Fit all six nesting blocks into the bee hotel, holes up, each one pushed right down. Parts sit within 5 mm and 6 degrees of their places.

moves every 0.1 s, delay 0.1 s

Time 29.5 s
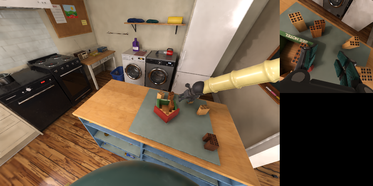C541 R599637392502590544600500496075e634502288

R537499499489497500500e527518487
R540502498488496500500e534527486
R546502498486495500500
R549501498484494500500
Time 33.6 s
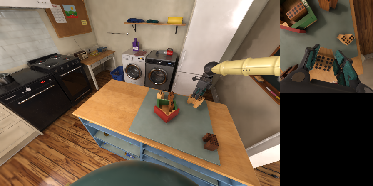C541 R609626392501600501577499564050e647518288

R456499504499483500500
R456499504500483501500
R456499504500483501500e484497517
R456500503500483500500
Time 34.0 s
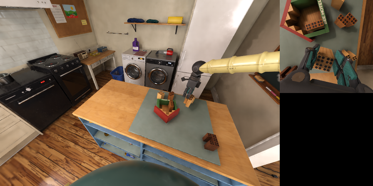C541 R592626394500600501560499580050e640518295

R455499503500482500500
R455499504500482500500
R456499504500483500500
R457500503500483500500
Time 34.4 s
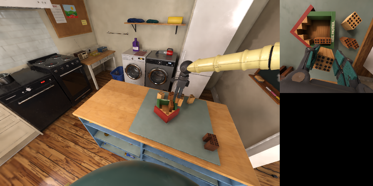C541 R572626395501600501537499593050e632518304

R457501503500484501500
R465503503500486501500
R475505502500490500500
R488503501500495500500
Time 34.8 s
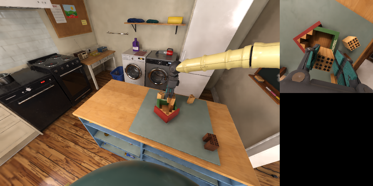C541 R556628397500600500516500599050e626520311

hold
hold
hold
hold
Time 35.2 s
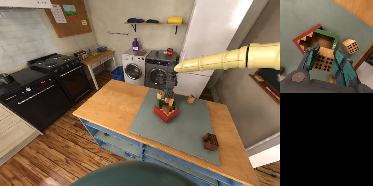C541 R556628397500600500515500599050e625520311

R500501500
R500503499
R500506499
R500507500500499500500
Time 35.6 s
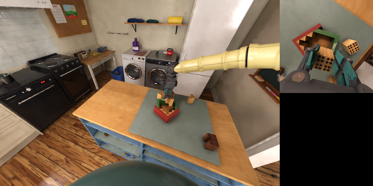C541 R556629397500600500515500599050e625521312

R500508500
R501510500
R502514500
R503518500
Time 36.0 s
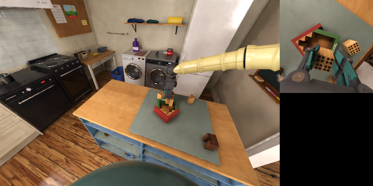C541 R556631397501600501514499599050e625521313

R504526500500500501500e501510505
R504531501e501512506
R503535500
R503534501
